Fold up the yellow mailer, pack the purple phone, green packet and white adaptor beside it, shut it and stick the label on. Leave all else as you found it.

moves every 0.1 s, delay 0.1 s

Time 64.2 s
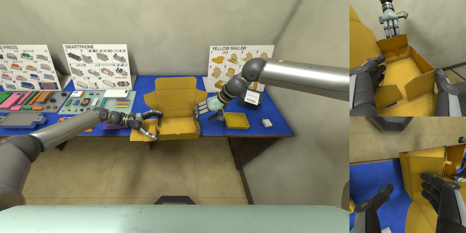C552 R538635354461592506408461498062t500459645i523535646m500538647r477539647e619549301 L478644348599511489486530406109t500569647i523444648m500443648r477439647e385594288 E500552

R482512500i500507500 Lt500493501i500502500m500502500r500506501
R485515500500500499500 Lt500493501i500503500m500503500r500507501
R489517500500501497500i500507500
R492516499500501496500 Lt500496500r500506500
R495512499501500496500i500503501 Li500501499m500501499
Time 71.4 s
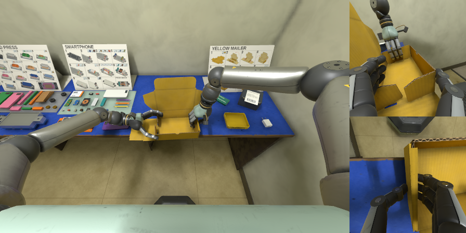C552 R535654357489599499401489494009t500493642i523521645m500520645r477519646e595552316 L478644348599511489486530406107t500569645i523445647m500444647r477440646e385593288 E500552

R498500500500500496500t500516492i500495499m500492498
hold
hold
Rt500516492i500495499r500489496
hold
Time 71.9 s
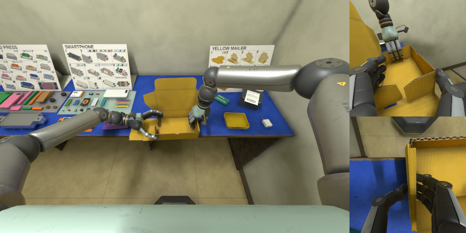C552 R534654357493600499400493494007t500494642i523520645m500519645r477518645e593552317 L478644348599511489486530406107t500569645i523445647m500444647r477440646e385593288 E500552

hold
Rt500515492i500495499m500493498 L499501498t500501500
R499500499 L498498497t500499500i500497500m500497500r500501501
R499502499i500494499r500490497 L498493496t500497500i500493500m500494500r500497501
R500503499i500493498 L498488495i500492500m500493500r500496501
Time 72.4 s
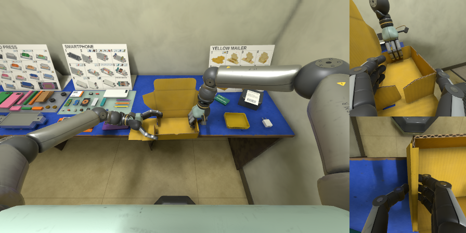C552 R534654357493600499400493493004t500496642i523519645m500518645r477517645e593552317 L478643347599511489486528405109t500568645i523442647m500441647r477439647e384593286 E500552

R501503499t500514493 L498488496499500500500r500497500
R501504499 L498491497
L499495499
hold
hold
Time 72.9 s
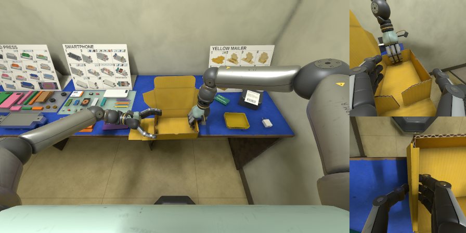C552 R534654357493600499400493494004t500496642i523519645m500518645r477517645e593552317 L477639346599510489486527405112t500566645i523437647m500437647r477436647e382592285 E500552

hold
L502494498505499501500t500497500i500500499r500502500
L504488496511497503500t500494500i500504500m500504500r500505500
L506480493519494507500t500491500i500507500m500507500r500508500
L509473490527492509500t500490500i500510500m500510500r500510500
L511470489532492510500t500492500i500511500m500510500r500511500
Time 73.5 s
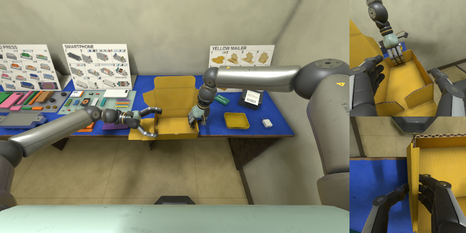C552 R534654357492600499400492493004t500496642i523519645m500518645r477517645e593552317 L479633344598519498489546412100t500559645i523442647m500442647r477442647e374587277 E500552

L513473489533494511500t500494500i500511500m500510500r500511500
L517480489533497511500t500495500i500511500m500510500r500511500
L521488489533499510500t500494500i500505500m500510500r500505500e495492496
L524496489533502509500t500493500i500505500m500504500r500505500
L525500489533504510500t500491500m500504500
